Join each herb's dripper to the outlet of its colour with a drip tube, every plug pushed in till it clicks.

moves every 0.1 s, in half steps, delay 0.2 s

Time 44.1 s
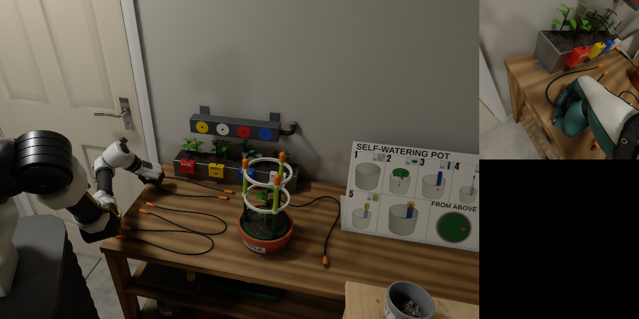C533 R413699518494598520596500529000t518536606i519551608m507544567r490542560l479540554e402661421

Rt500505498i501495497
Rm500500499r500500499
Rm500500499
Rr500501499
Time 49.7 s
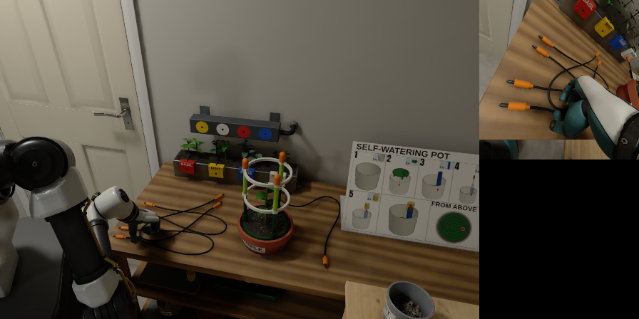C533 R421702447498599485552514584012t518528607i517566607m507544574r490540566l479539560e430661356

R502452510503506497500
R504444520505512491500
R511434533510520488500
R518426544515528486500
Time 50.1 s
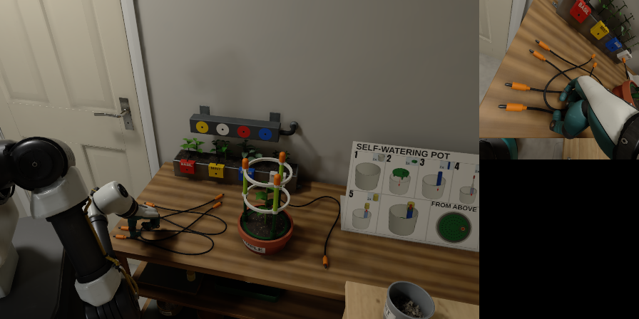C533 R421696447499599486553513584012t518528607i517566607m507544574r490540566l479539560e431661358

R528422553520536486500
R534426558523538488500
R543436563528540492500
R552448565532542496500
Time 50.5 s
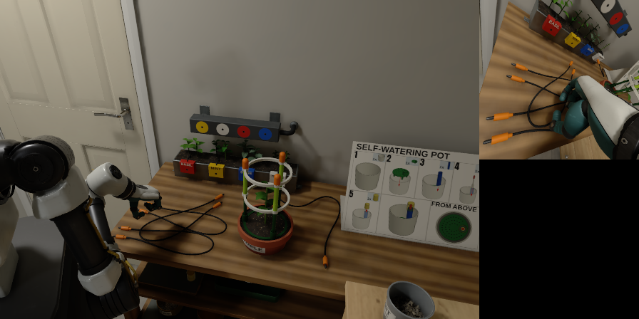C533 R426681456506600496570499572012t518528607i517566607m507544574r490540566l479539560e427665371

R564466563535542499500
R572482557534544503500
R578492554533548505500
R581500550532550506500
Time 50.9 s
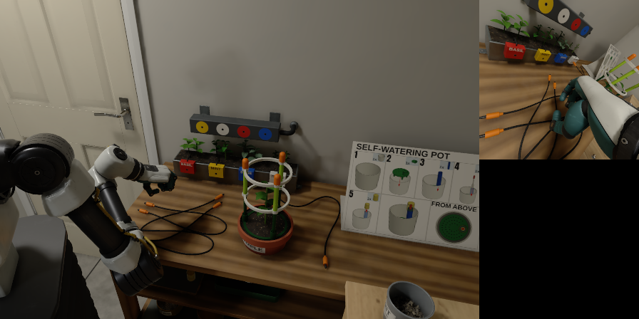C533 R438670471511598516588483545012t518528607i517566607m507544574r490540566l479539560e440662386

R580514542526552509500
R575530532522552511500
R567548523515552513500
R559564514510550516500
